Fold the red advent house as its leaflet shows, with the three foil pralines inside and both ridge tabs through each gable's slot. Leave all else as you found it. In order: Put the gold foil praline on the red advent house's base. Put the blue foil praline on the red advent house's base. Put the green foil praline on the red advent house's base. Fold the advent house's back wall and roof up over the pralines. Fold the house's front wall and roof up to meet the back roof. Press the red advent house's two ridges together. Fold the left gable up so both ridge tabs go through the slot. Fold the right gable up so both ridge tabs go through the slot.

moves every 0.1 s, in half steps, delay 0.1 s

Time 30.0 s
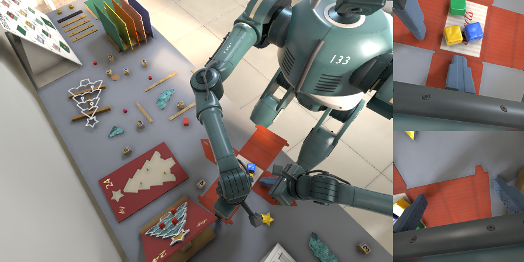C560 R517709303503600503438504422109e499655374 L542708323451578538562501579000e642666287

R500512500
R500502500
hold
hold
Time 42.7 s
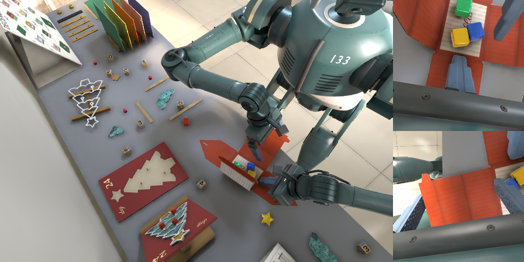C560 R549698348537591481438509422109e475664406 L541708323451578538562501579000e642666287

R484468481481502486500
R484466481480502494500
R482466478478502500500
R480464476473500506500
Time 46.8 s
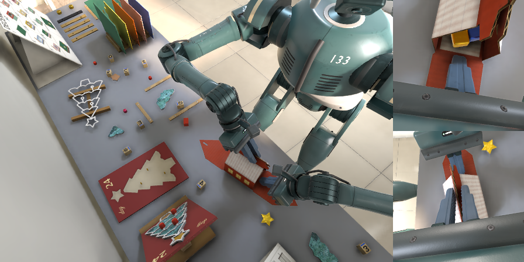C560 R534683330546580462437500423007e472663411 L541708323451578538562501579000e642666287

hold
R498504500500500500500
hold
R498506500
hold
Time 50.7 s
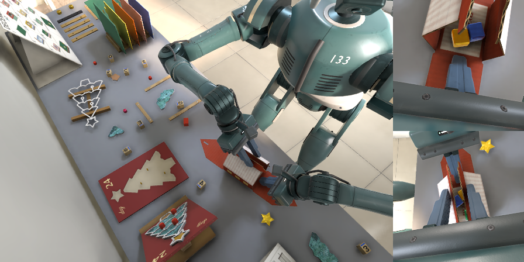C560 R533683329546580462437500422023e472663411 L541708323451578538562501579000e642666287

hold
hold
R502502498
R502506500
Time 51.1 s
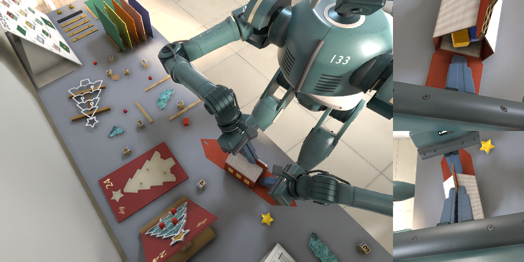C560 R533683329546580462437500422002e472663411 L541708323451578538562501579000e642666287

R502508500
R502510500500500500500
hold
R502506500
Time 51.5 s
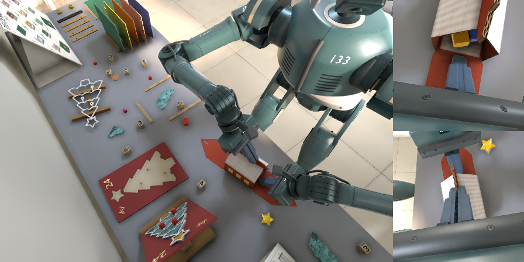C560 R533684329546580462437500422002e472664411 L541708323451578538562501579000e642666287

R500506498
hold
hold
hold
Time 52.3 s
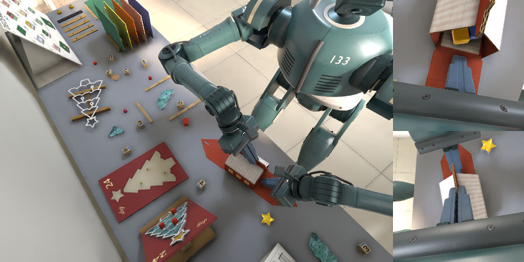C560 R534685329546580462437500422002e472664411 L544706321452579538562500579000e643665287

R498500502500500498500 L545452464497502494500
R496498504498500496500 L560460451493504489500
R492494505495500494500 L571468442493504489500
R489492507491500491500 L573478440493504489500
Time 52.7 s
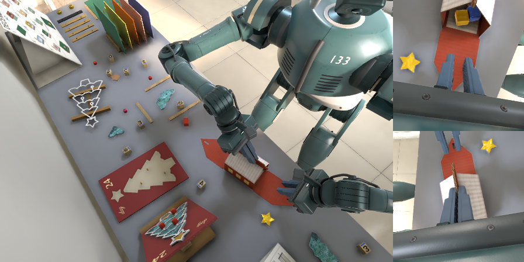C560 R533684330548579462437500422002e472664412 L555696312457583536563500577016e651658288

R489492509491500489500 L565490447493502489500
R489492509491500489500 L552504458495500492500
R491494507491500489500 L530526474496500496500
R494496505493500491500 L511544489
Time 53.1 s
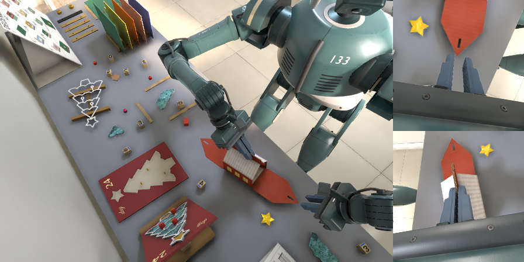C560 R530682331554572456437500422002e471667419 L568695302462587532564499577016e662654291

R496498504497500494500 L494546503
L483536513
R502502498502500500500 L476518520
R504504494504500504500 L476502520
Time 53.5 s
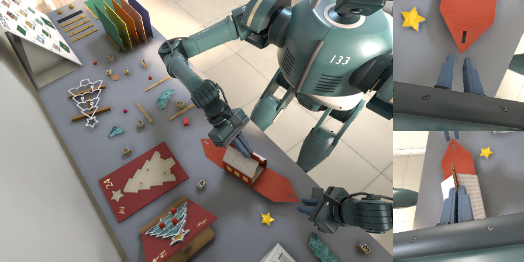C560 R530681332556569455437500422002e470668422 L566704303463587532564499577016e661656292

R509508493505500508500 L481490516502500502500
R511512491507500511500 L485480511
R513512489509500511500 L483472513504500504500e491488493
R513512489509500511500 L480468518504500504500e489490493
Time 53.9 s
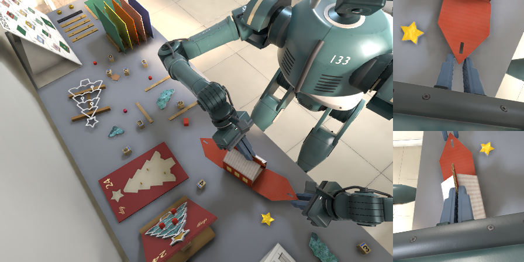C560 R532683331550576459437500422002e471666417 L562701306462586533564499577016e658657290

R511510491505500508500 L474462522504500504500
R506508495504500504500 L466460527504500504500
L459468533504500504500
L457480535504500504500
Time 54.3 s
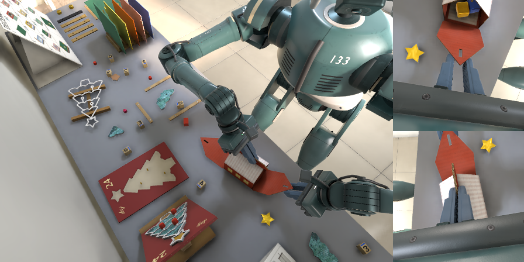C560 R533685329546580463437500422002e472664412 L555693312459584535564499577016e653656288

L459494535
L463504531
L472506522
L481506514
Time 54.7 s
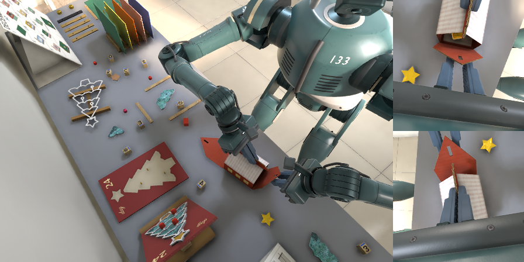C560 R533685329546580463437500422002e472664411 L547692319458583536564499577016e643657286

hold
hold
hold
hold
R502502500
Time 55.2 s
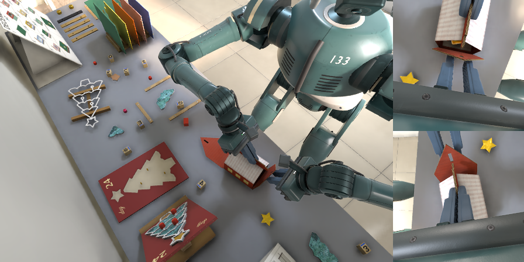C560 R533685329546580463437500422002e472664411 L545692320458583536564499577016e641658285

R504502502
hold
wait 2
L498500502
L494500503
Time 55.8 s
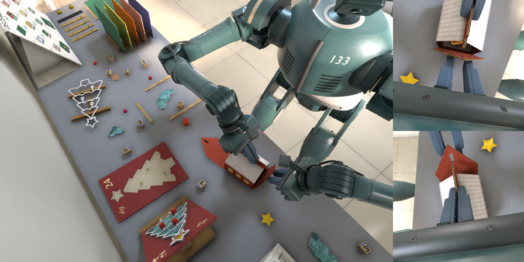C560 R534685329546580463437500422002e472664411 L545692320458583536564499577016e641658285

L492500505
L491500507
L491500507
L491500507
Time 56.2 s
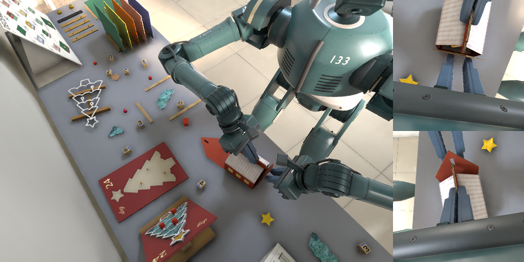C560 R534685329546580463437500422002e472664411 L544692321458583536564499577016e639658285

L492500505
L492500505
L493500507
L493500507
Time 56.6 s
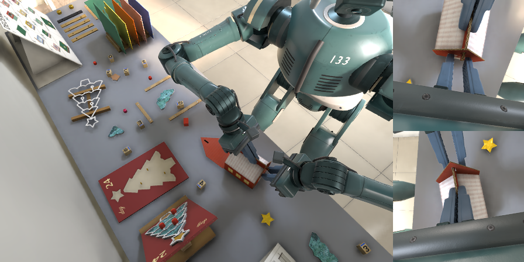C560 R534685329546580463437500422002e472664411 L542692323458583536564499577016e637659285

R502500500 L502500500
R502500498 L502500498
hold
hold
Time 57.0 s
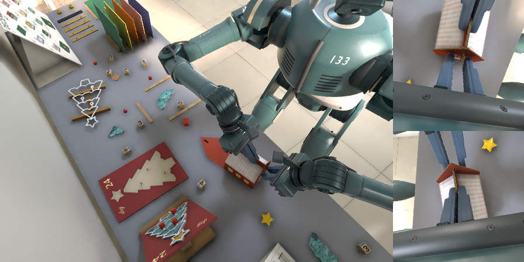C560 R534685329546581463437500422002e472664411 L542692323458583536564499577016e637659285

L500500500
hold
R500500500500500500520 L502494498500500502506
L506482497
R500498502 L508466497
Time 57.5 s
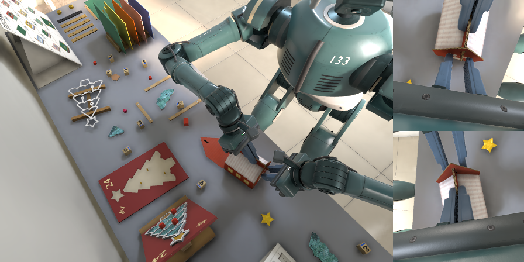C560 R534685329546581463437500422002e472664411 L542691323457583536564500577022e637659285

R496492504 L508450497
R487480509 L506440497498500500500
R476468518 L504442500498500498500
R463466531 L498454504
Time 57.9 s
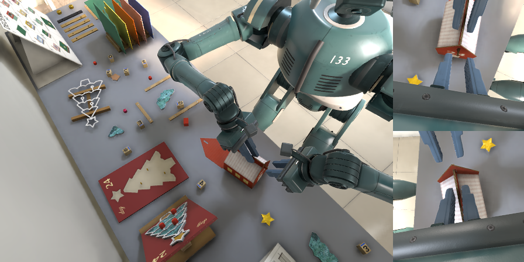C560 R532682331546580463437500422017e472663412 L544680322457583535564500577022e637655284

R448472544502500502500 L489474507498500498500
R437484553504500504500 L481490516498500498500
R429496558504500504500 L470498526496500496500
R427508560504500504497 L466508527
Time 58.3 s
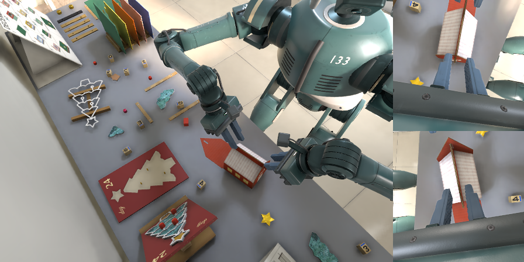C560 R520677341544582464437500422022e468660423 L541675325459584535564500577022e632652283

R427516560504500504500 L472522524
R429522558504500504497 L478532518500500500497
R429524558506500504500 L483536515
R436522551506500504500 L487532511500500500497
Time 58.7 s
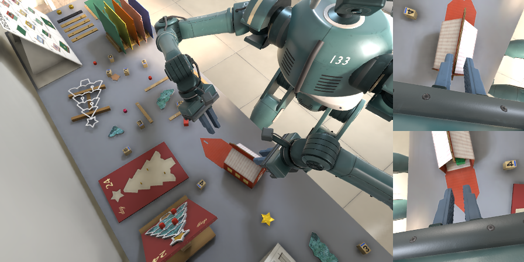C560 R503681354541584466437500422016e467660440 L535680329460585534564500577019e624653283

R453516538504500504500 L491522507
R472510524 L496512504500500500497
R487504509
L500502500500500500497
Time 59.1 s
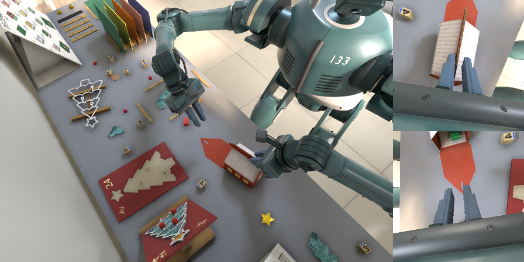C560 R494683362539586468437500422016e467659451 L533684331460585534564500577013e622655284

L500500500
L500500500500500500497
hold
L500500500500500500497
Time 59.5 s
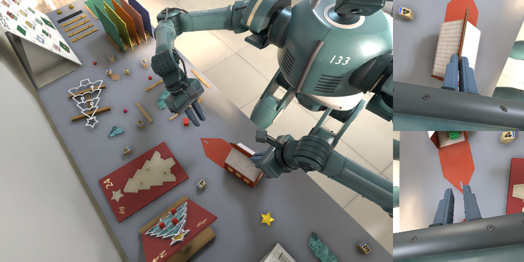C560 R494684362539586468437500422016e468659451 L533684331460585534564500577004e622655284

hold
hold
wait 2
R502500502 L500500500500500500507
hold
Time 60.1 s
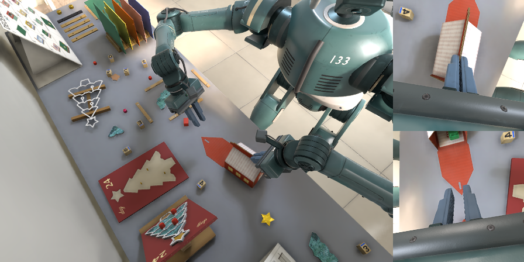C560 R494684362539586468437500422016e468659451 L533684331460585533564500577002e622655284

hold
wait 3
R491514507 L500490500
R483528517 L500478500
R480536520500498500500 L500462502
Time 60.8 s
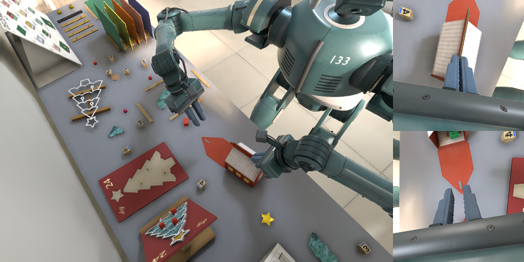C560 R494685362539586468437500423016e468659452 L533684331460585534564500577002e622655284

R483540517 L500452500
R491544507 L500452500
R502548500 L500458500e494470500
R513540491 L500474500e496482500
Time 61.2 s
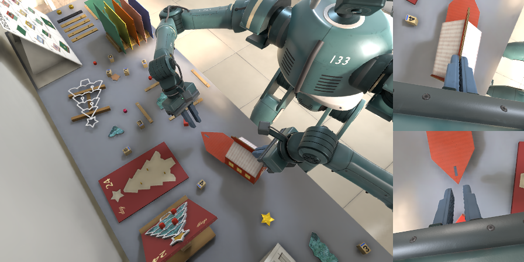C560 R490694366540586468438500422016e469661457 L533674331460585533564500577002e620650283

R519530484e499510486 L500488500e498494500
R522514482 L500504500
R522498482 L500518500
R519492484498500498500 L500536500
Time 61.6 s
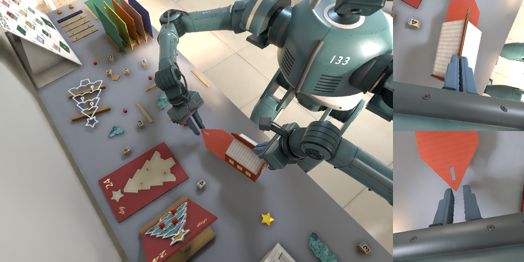C560 R494700363540586468437500422016e469664455 L533671331460585533564500577002e620648283

R517486487496500496500 L498546500
R521480484496500496500 L498548500
R528474478496500496500 L500542500
R532468473496500496500 L500528500
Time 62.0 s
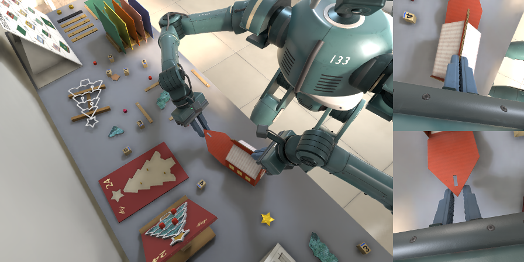C560 R498697359542585466437500422016e469664451 L533680331460585533564500577002e621653284

R537466471496500496500 L500516500
R541474467496500496500
R541486465
R539498467498500498500
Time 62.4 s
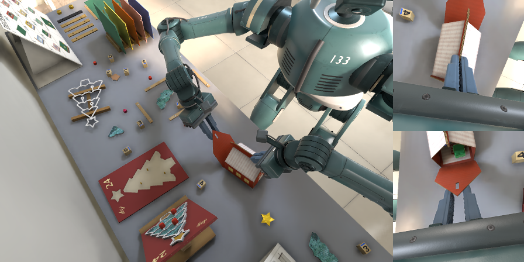C560 R506691353544582464437500422016e468665444 L533684331459585534564501577002e622655284

R534504473
R524506480
R515504487
R506502495
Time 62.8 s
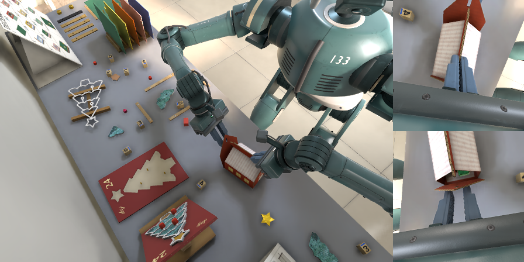C560 R514691347545582464437500422016e468666436 L533684331459585534564501577002e622655284

R502500498
hold
hold
R502500498
R504500496
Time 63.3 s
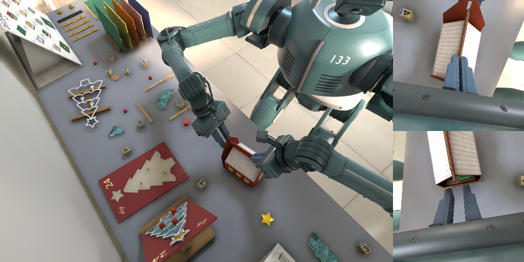C560 R515691346545581464437500422016e468667435 L533684331459585534564501577002e622655284

R506500495
R506500495
R506500495
R506500495
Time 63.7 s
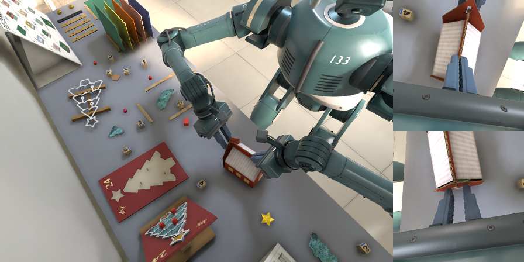C560 R516691345545581464437500422016e468667434 L533684331459585534564501577002e622655284

R507502493
R507502493
R508500495
R500500500 L500500500500500500500
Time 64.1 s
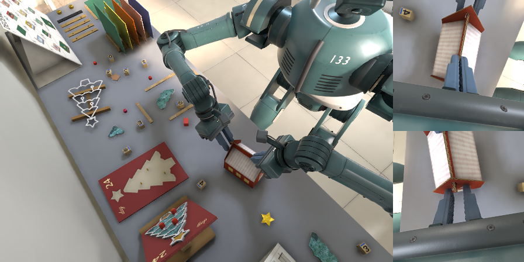C560 R518691344545582464437500422016e469667432 L533684331459585534564500577002e622655284

R498500502
hold
hold
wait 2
R496498506 L500498500500500500490
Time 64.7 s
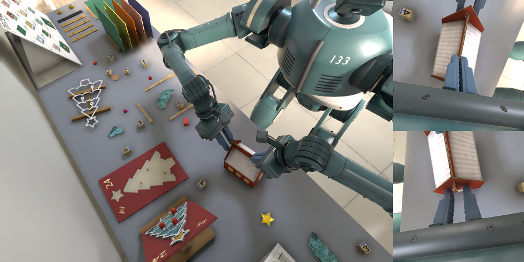C560 R517691344545581464437500422016e469667432 L533684331459585534564501577002e622655284

R489496509 L500500500500500500540
R481492516 L500500500500500500540
R474484522 L500500500500500500540
R468470527 L500500500500500500533
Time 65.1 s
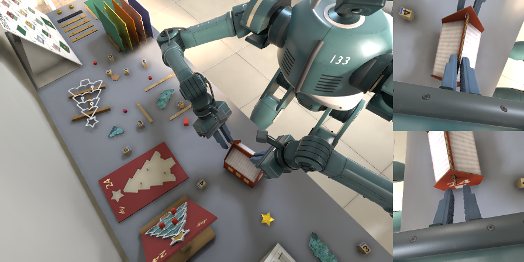C560 R515690346545581464437500422016e468666435 L533684331459585534564501577011e622655284

R463458529500500500528
R464448527 L502494498
R468442525 L506486495
R476448520 L513476491
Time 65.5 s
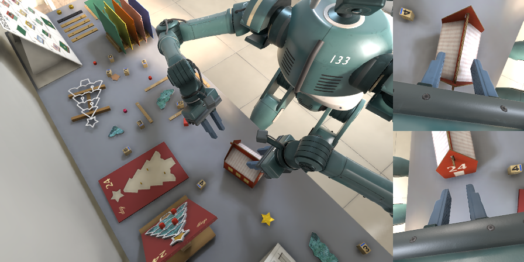C560 R507681352545581463437500422030e467662441 L533684331459585534564500577044e622655284

R485460513 L517464485
R492478505 L522452482
R498492502 L526442480
R500498500 L526438480
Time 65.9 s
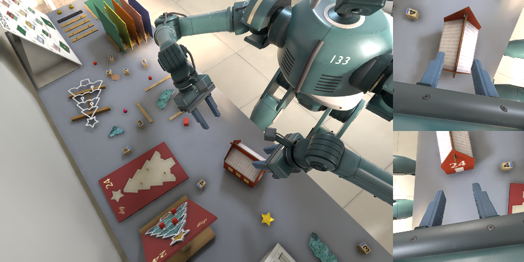C560 R503672355545582464437500422044e466658443 L537676328459585534564501577044e626651283

L523442484
L517454487
L511468491
L504484496
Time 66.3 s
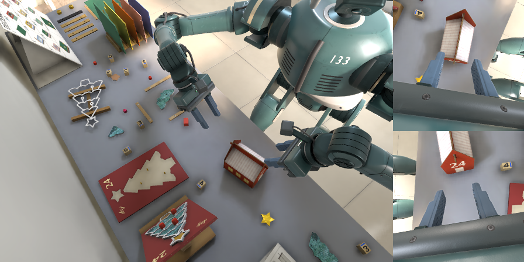C560 R503672355545582464437500422044e466658443 L542663324459585533564501577044e629646283

hold
L500500500
hold
hold
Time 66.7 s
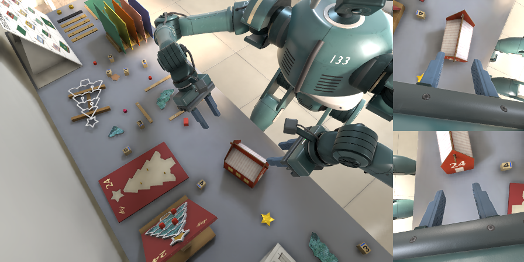C560 R503672355545582464437500422044e466658443 L542661323459585534564501577044e629645283

hold
hold
hold
hold
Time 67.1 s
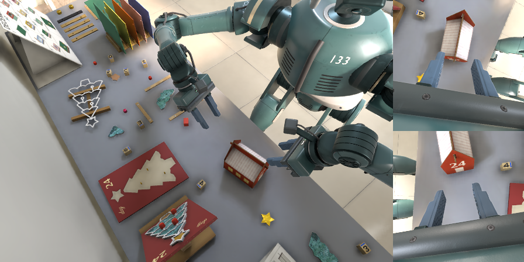C560 R503672355545582464437500422044e466658443 L542661323459585534564501577044e629645283

hold
hold
hold
hold
